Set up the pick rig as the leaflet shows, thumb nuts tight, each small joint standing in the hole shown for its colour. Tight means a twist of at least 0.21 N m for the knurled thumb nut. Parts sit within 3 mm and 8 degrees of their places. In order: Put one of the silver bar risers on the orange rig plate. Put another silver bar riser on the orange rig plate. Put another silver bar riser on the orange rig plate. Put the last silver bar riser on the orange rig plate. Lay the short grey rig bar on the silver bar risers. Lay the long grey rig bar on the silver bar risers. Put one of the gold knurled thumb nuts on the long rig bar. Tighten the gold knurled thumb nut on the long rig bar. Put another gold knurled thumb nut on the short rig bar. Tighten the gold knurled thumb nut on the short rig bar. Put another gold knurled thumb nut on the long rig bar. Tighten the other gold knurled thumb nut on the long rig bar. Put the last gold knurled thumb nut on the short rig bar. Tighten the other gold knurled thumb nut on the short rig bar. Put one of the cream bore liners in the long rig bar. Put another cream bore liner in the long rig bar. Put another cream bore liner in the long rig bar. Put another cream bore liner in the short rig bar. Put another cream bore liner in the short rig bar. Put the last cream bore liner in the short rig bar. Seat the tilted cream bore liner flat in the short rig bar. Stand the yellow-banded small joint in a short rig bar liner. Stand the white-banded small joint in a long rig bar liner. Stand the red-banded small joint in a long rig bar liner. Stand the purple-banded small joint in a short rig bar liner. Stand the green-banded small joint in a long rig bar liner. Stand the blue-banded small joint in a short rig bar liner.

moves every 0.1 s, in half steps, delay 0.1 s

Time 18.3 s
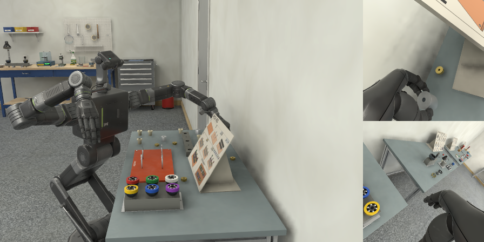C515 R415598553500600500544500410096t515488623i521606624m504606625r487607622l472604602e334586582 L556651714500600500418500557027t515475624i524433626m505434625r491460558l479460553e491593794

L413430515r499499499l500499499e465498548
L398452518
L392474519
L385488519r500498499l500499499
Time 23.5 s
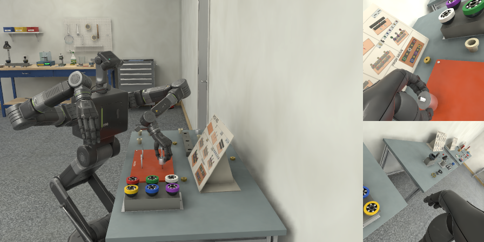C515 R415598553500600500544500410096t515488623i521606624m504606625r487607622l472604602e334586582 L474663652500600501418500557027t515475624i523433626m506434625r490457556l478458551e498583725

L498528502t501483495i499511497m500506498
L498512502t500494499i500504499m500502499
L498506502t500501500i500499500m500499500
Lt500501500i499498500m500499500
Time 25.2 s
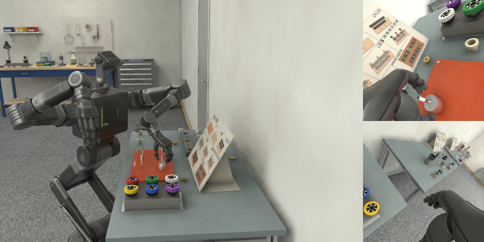C515 R415598553500600500544500410096t515488623i521606624m504606625r487607622l472604602e334586582 L474661652500600500418500557049t515485624i523421626m507421625r490461564l478461559e499582725

L523422544500494500500r500499501e501458565
L544456577500490500500e510480594
L554484597500488500500e514500609
L557494601500488500500e508510615
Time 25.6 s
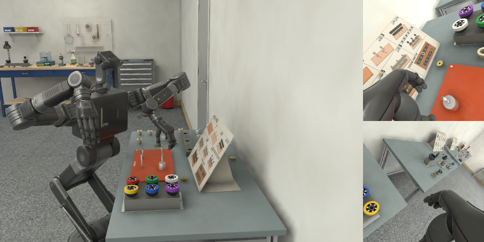C515 R415598553500600501544500410096t515488623i521606624m504606625r487607622l472604602e334586582 L479646660500600499416501554054t515488624i523419626m506419625r490460566l479461560e499574739

L559498600500488500500e501516620
L558500599502488500500e493520620
L558500599502488500500e485530621
L560502598500488500500e476538623
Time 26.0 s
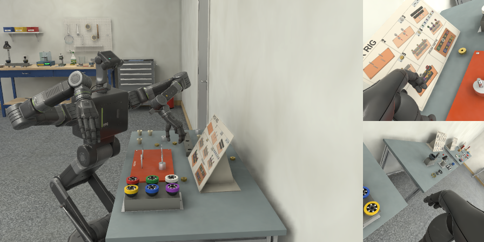C515 R415598553500600500544500410096t515488623i521606624m504606625r487607622l472604602e334586582 L492645683500600499411501545054t515488624i523419626m506419625r490460566l479461560e498579770

L565504593500488500500e468542616
L571508592500488500500e460546608
L574512587502488500500
L577514581502488500500
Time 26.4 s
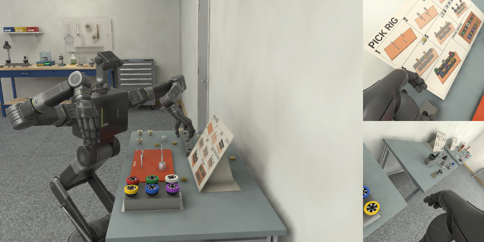C515 R415598553500600500544500410096t515488623i521606624m504606625r487607622l472604602e334586582 L504646700500600499408500538054t515488624i523419626m506419625r490460566l479461560e493586788

L580520576502488500500
L586522573500488500500
L589524566500488498500
L592526563500488498500
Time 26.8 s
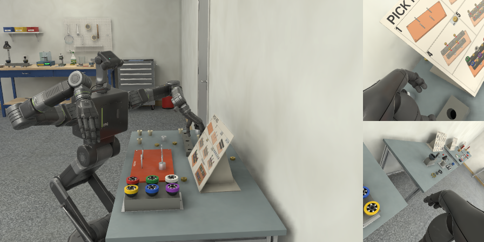C515 R415598553500600500544500410096t515488623i521606624m504606625r487607622l472604602e334586582 L523651718499600499404500529054t515488624i523419626m506419625r490460566l479461560e483597804

L591528557500488498500
L590528553500488500500
L580526545500488500500
L566522534500492498500
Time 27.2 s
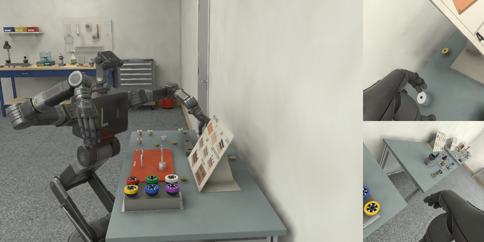C515 R415598553500600500544500410096t515488623i521606624m504606625r487607622l472604602e334586582 L540656728500600500403500522054t515488624i523419626m506419625r490460566l479461560e482599806

L545514522500494498500
L527508513
L513502506
hold
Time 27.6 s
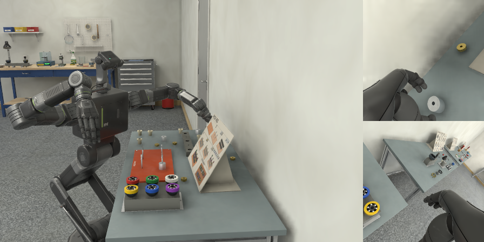C515 R415598553500600500544500410096t515488623i521606624m504606625r487607622l472604602e334586582 L551660734500600499402500518054t515488624i523419626m506419625r490460566l479461560e483599804

hold
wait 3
L498498498
hold
hold
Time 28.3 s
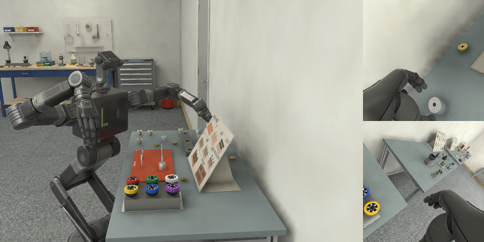C515 R415598553500600500544500410096t515488623i521606624m504606625r487607622l472604602e334586582 L551660734500600499402500518054t515488624i523419626m506419625r490460566l479461560e483599804

hold
L498504500
L498512500502500500500
L498524500
L498534500
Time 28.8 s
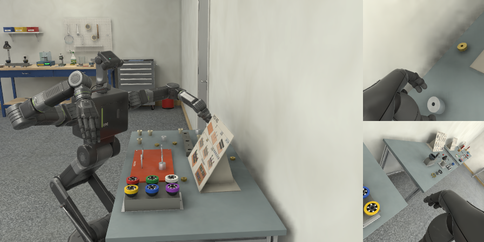C515 R415598553500600500544500410096t515488623i521606624m504606625r487607622l472604602e334586582 L551662734500600500402500518054t515488624i523419626m506419625r490460566l479461560e484600804

L498540500
L498540500t500497500i500503500m500503500
L498530500t500491500i500508500m500508500
L498518500t500488500i500512500m500512500
